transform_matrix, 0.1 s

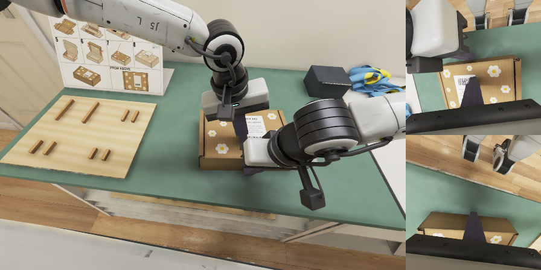R 365 -76 809, 21 17 -96, -18 97 13, 0. L 433 -52 856, 5 -31 -95, -14 94 -32, 0. Base. Head 9 53. Camera 141 12 1233, 60 10 -79, 16 -99 0
right matrix: -0.961 -0.181 0.210 0.365 -0.147 0.974 0.171 -0.076 -0.236 0.133 -0.963 0.809; gripper: 0.000
left matrix: -0.989 -0.138 0.051 0.433 -0.147 0.939 -0.311 -0.052 -0.005 -0.315 -0.949 0.856; gripper: 0.000
base: 0.000 0.000 0.000
head: 0.159 0.917

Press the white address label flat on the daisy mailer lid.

right matrix: -0.955 -0.183 0.232 0.385 -0.144 0.974 0.174 -0.074 -0.258 0.133 -0.957 0.809
left matrix: -0.989 -0.140 0.042 0.432 -0.146 0.942 -0.303 -0.052 0.003 -0.306 -0.952 0.842
